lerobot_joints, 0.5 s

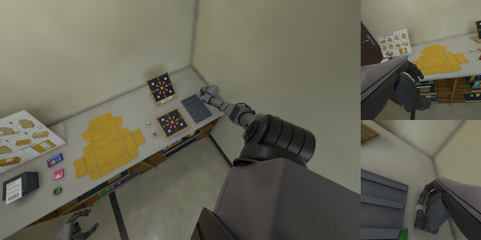R joints -1 40 49 19 -27 44, 339 -718 782, 0 0 -100, 63 -78 0, 6, tips 15 30 109, 22 56 110, 5 44 74, -11 40 66, -27 38 60. L joints -4 31 125 45 -75 16, 440 282 1013, -7 -34 -94, -98 18 1, 50, tips 15 -14 124, 23 -79 125, 5 -79 125, -11 -41 66, -27 -38 59. Torso joints 569. Base. Head -60 65. Camera 190 -53 1660, 21 -37 -90, -87 -50 0
{"right_j1.pos": -0.9, "right_j2.pos": 40.0, "right_j3.pos": 48.8, "right_j4.pos": 19.2, "right_j5.pos": -27.0, "right_j6.pos": 44.2, "right_grip.pos": 6, "right_thumb_x.pos": 15.2, "right_thumb_y.pos": 29.6, "right_thumb_z.pos": 108.7, "right_index_x.pos": 21.7, "right_index_y.pos": 56.5, "right_index_z.pos": 109.9, "right_middle_x.pos": 5.0, "right_middle_y.pos": 43.7, "right_middle_z.pos": 73.7, "right_ring_x.pos": -11.3, "right_ring_y.pos": 40.2, "right_ring_z.pos": 65.7, "right_little_x.pos": -27.0, "right_little_y.pos": 37.5, "right_little_z.pos": 59.5, "left_j1.pos": -4.5, "left_j2.pos": 31.1, "left_j3.pos": 124.6, "left_j4.pos": 45.5, "left_j5.pos": -75.1, "left_j6.pos": 16.3, "left_grip.pos": 52, "left_thumb_x.pos": 15.1, "left_thumb_y.pos": -13.9, "left_thumb_z.pos": 124.0, "left_index_x.pos": 23.4, "left_index_y.pos": -79.0, "left_index_z.pos": 125.2, "left_middle_x.pos": 5.0, "left_middle_y.pos": -79.4, "left_middle_z.pos": 124.9, "left_ring_x.pos": -11.4, "left_ring_y.pos": -40.5, "left_ring_z.pos": 65.6, "left_little_x.pos": -27.1, "left_little_y.pos": -37.7, "left_little_z.pos": 59.3, "t1.pos": 568.6, "forward.pos": 0.0, "left.pos": 0.0, "turn_left.pos": 0.0, "pan.pos": -60.2, "tilt.pos": 64.7}

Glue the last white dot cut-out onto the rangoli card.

{"right_j1.pos": -10.2, "right_j2.pos": 42.2, "right_j3.pos": 66.6, "right_j4.pos": 16.2, "right_j5.pos": -33.7, "right_j6.pos": 50.6, "right_grip.pos": 0, "right_thumb_x.pos": 16.3, "right_thumb_y.pos": 37.5, "right_thumb_z.pos": 105.3, "right_index_x.pos": 21.2, "right_index_y.pos": 50.0, "right_index_z.pos": 106.3, "right_middle_x.pos": 5.0, "right_middle_y.pos": 43.7, "right_middle_z.pos": 68.0, "right_ring_x.pos": -11.4, "right_ring_y.pos": 40.3, "right_ring_z.pos": 61.0, "right_little_x.pos": -27.1, "right_little_y.pos": 37.5, "right_little_z.pos": 54.9, "left_j1.pos": -4.5, "left_j2.pos": 31.4, "left_j3.pos": 124.6, "left_j4.pos": 45.6, "left_j5.pos": -75.0, "left_j6.pos": 16.4, "left_grip.pos": 52, "left_thumb_x.pos": 15.2, "left_thumb_y.pos": -14.2, "left_thumb_z.pos": 124.1, "left_index_x.pos": 23.4, "left_index_y.pos": -78.5, "left_index_z.pos": 125.3, "left_middle_x.pos": 5.0, "left_middle_y.pos": -80.0, "left_middle_z.pos": 124.9, "left_ring_x.pos": -11.5, "left_ring_y.pos": -40.5, "left_ring_z.pos": 65.1, "left_little_x.pos": -27.2, "left_little_y.pos": -37.6, "left_little_z.pos": 59.3, "t1.pos": 568.5, "forward.pos": 0.2, "left.pos": 0.1, "turn_left.pos": 0.0, "pan.pos": -60.2, "tilt.pos": 64.7}
